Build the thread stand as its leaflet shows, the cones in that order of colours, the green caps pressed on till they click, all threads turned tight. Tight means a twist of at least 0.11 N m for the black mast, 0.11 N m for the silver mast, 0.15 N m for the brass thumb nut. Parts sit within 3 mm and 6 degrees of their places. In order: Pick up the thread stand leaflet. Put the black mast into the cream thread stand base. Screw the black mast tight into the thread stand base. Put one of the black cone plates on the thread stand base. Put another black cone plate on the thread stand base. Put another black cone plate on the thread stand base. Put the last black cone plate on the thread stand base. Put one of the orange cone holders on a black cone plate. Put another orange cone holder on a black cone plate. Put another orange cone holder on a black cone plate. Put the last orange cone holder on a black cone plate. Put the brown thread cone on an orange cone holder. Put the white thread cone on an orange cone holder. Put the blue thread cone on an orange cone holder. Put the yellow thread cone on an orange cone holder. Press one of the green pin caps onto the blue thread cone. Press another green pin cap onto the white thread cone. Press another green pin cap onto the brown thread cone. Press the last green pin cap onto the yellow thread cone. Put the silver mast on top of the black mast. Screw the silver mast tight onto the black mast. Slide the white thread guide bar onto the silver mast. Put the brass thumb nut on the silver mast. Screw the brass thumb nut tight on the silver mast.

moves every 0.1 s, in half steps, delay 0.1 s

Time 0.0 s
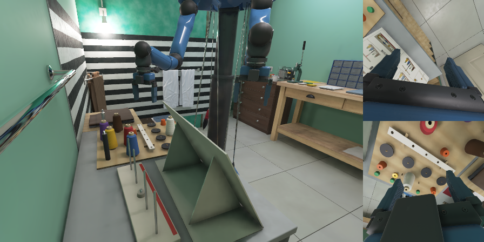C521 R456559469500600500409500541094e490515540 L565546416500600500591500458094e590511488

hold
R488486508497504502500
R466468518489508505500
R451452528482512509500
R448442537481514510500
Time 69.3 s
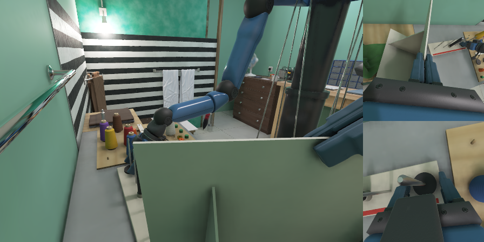C521 R451605397444579475459500591064e551541451 L535525292428569510496482598007e620521344

R548434533500496500500
R545434547500492500500
R531450569500488500500
R518468586500484500500
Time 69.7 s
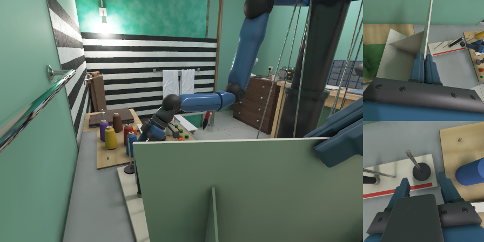C521 R460592404445579473456500590064e563545458 L535525292428569510496482598007e620521344

R507478596500482500500
R503482598500482500500
R503484598500484500500
R506486597500484500500
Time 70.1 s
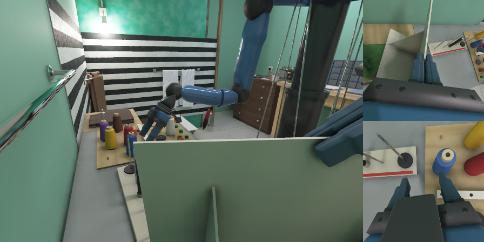C521 R463587424449579466445500583064e570547465 L535525292428569510496482598007e620521344

R506486597502482501500
R503486598502482501500
R502486599500484500500
R503488598500484500500
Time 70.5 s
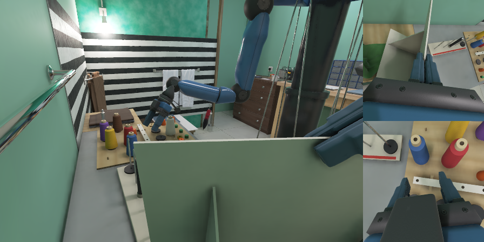C521 R464583446453579460434500575064e571547467 L536525292428569510496482598007e621521344

R503488598501484498500
R503488598501482498500
R505496599500482500500
R504508596500482500500
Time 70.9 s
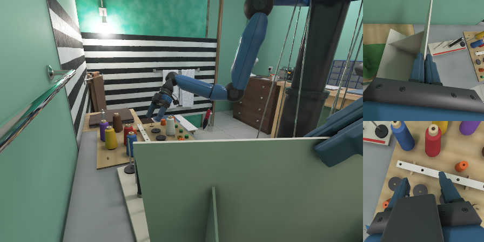C521 R465581468459579454424500565064e564546472 L535525292428569510496482598007e621521344

R503526585501482498500
R503542569501484498500
R503550544503486500500
R501548524503490500500
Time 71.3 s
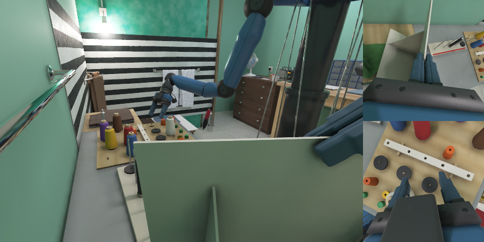C521 R465586487466579448416500554064e556543479 L535525292428569510496482598007e621521344

R501538511
R502524504500498500500
R502512501
hold
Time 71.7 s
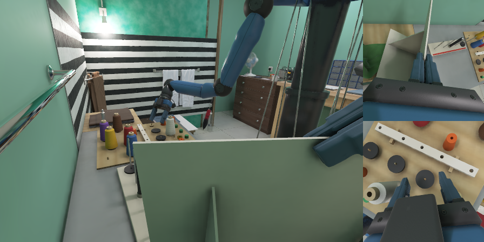C521 R466595490469579447413500550064e553542482 L535525292428569510496482598007e620521344

hold
R498524493
R493546487
R491548485
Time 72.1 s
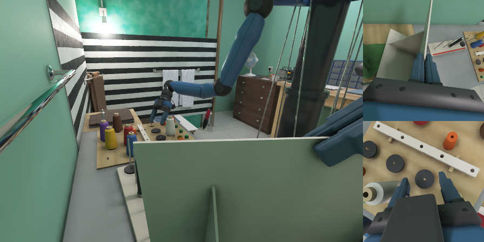C521 R465597489469579447413500550064e553542482 L535525292428569510496482598007e620521344

R493538489
R497522495
hold
hold
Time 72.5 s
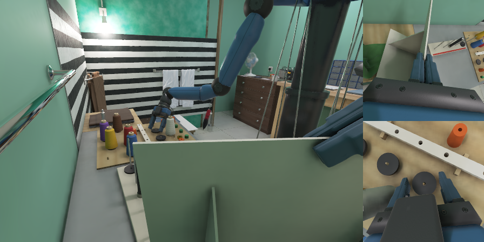C521 R464606487469579447413500550064e551541482 L535526292428569510496482598007e620521344

hold
R500500500500500500460
R500500500500500500460
R500500500500500500460
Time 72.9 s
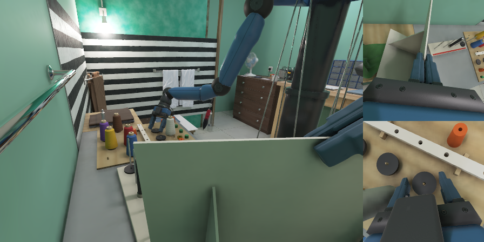C521 R464606487469579447413500550064e551541482 L535525292428569510496482598007e620521344

hold
R502498501500500500460
R502498501500500500490
R500500500500500500490
R500500500500500500490
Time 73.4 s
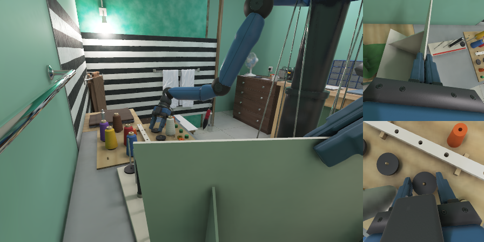C521 R464606487469579447413500550052e551541482 L535525292428569510496482598007e620521344

hold
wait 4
R500474500
R500448500
R501424496500502500500
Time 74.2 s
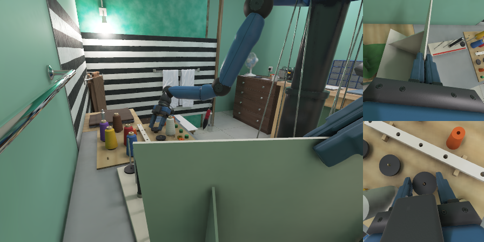C521 R464602487469579447413500550052e551542481 L535525292428569510496482598007e620521344

R500410484500504500500
R500414459500506500500
R499424435499508502500
R497438418497510500500
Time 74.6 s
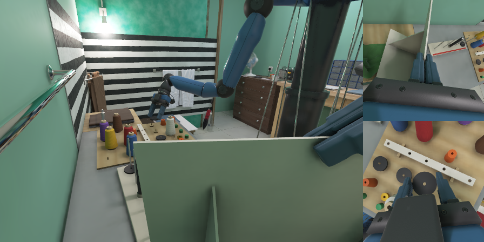C521 R464584480467580449416499554052e555543478 L535525292428569510496482598007e620521344

R496450407497512500500
R497460402499512502500
R497464402500510500500
R497466402498510499500
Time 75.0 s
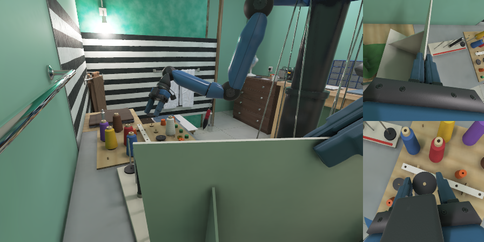C521 R463573459462579452421499561052e561545472 L535526292428569510496482598007e620521344

R498470401497510500500
R497474399499510502500
R497478399499510502500
R498484398499510502500
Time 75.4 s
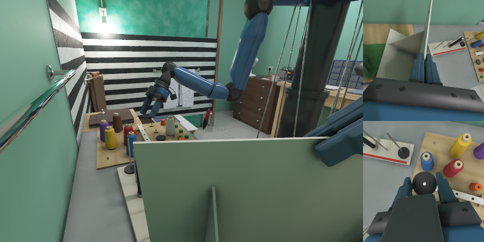C521 R462567437459579455426499567052e563546467 L535525292428569510496482598007e620521344

R498492398500510500500
R498498398500510500500
R498504398497510500500
R498508398497510500500
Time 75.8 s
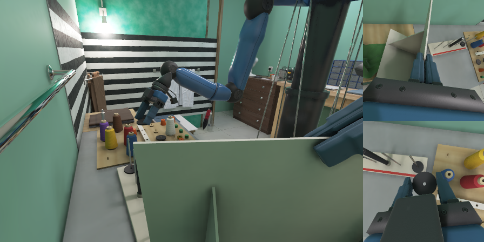C521 R462566413455579459432499573052e561545462 L535525292428569510496482598007e620521344

R498508398500510500500
R498510403500508500500
R498510411500508500500
R499508425500506500500
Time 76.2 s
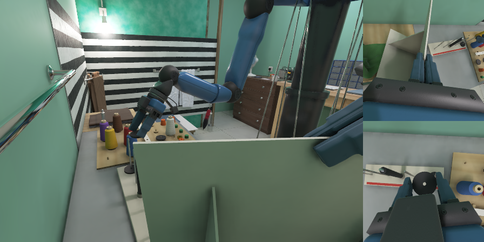C521 R461568391452579462438499578052e556543454 L535525292428569510496482598007e620521344

R499506440499504502500
R500504459499504502500
R499500473
R500500487
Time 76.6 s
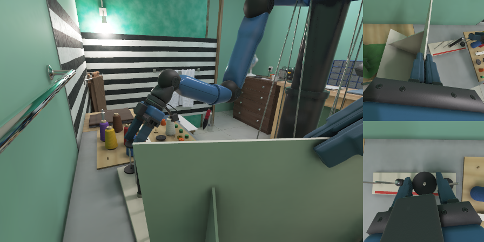C521 R461570378450579464441499580052e553541448 L535526292428569510496482598007e620521344

hold
hold
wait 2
R502502501
R502508501
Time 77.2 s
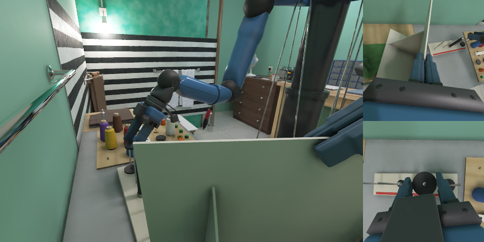C521 R461570377450579464441499580052e552541447 L535525292428569510496482598007e620521344

R502514501
R500516503
R500518503
R500518500
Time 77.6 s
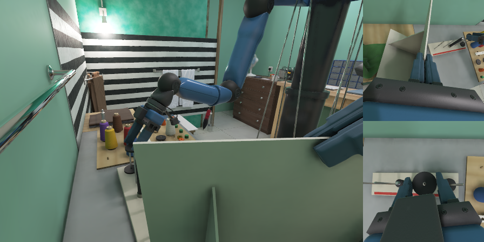C521 R461573378450579464441499580052e552541447 L535525292428569510496482598007e620521344

R500526500
R502540501500502500500
R502562501
R502578501
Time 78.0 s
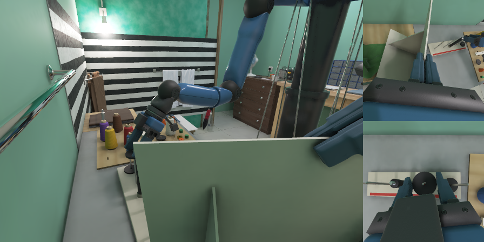C521 R461580378450579464441499581052e553541448 L535525292428569510496482598007e620521344

R502584501
R500582503
R502562501
R502538501
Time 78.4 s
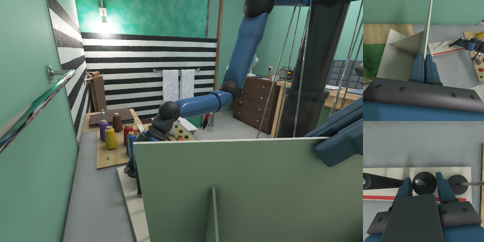C521 R461598378450579464441499581052e553541447 L535525292428569510496482598007e620521344

R502524501
R502518501
R502510501
hold
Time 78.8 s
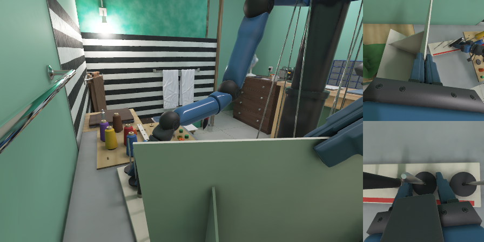C521 R461605378450579464441499581052e552541447 L535525292428569510496482598007e620521344

hold
R499498502500500500512
hold
R502498501
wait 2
